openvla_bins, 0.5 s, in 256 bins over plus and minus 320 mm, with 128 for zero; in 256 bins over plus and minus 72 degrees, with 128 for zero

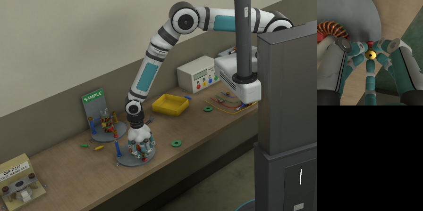R -70 209 1680, 14 85 51, 4 51 -86, 25, tips 0 -20 146, 20 -7 147, 12 16 146, -12 17 146, -20 -6 146. Base. Camera 1078, -14 -85 -51

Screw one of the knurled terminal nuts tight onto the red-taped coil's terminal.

128 128 128 116 49 81 40 128 128 128 128 128 128 128 128 128 128 128 128 128 128 128 128 128 128
